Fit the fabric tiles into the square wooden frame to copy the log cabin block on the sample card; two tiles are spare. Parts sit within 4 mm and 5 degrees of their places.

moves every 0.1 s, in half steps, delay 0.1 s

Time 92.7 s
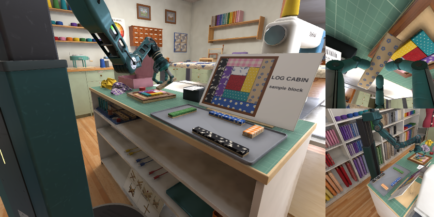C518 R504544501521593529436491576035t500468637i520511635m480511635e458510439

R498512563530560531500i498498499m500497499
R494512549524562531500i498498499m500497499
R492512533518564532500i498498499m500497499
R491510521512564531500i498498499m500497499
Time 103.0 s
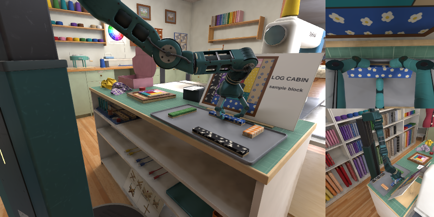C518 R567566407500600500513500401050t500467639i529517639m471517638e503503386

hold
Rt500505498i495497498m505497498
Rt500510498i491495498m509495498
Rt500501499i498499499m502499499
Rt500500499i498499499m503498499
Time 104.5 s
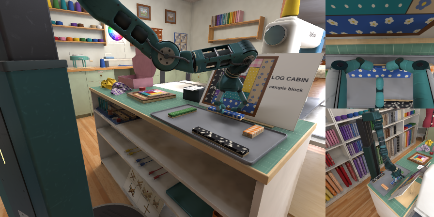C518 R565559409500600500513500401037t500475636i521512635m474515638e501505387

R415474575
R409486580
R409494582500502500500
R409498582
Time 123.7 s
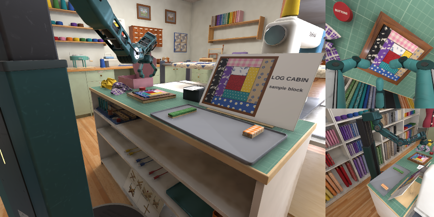C518 R471537520500600500556501417047t500468636i528516636m473516636e460501447

R501476492
R500486496
hold
R500498500
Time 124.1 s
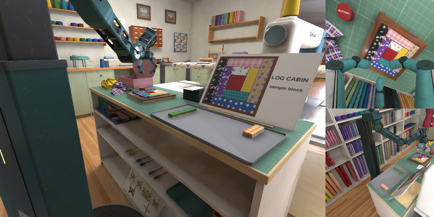C518 R472532519500600500556500417047t500468636i528516636m473516636e460501447

hold
hold
hold
hold
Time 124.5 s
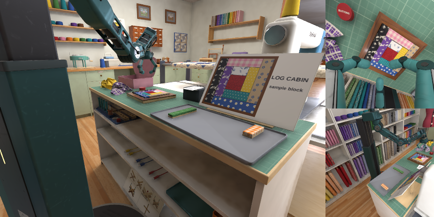C518 R472532519500600500556500417047t500468636i528516636m473516636e460500447

hold
hold
hold
hold
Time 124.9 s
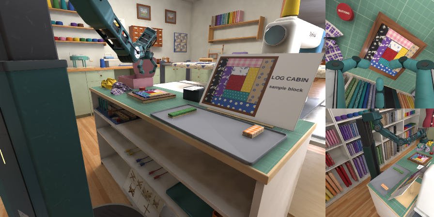C518 R472532519500600500556500417047t500468636i528516636m473516636e460500447

done
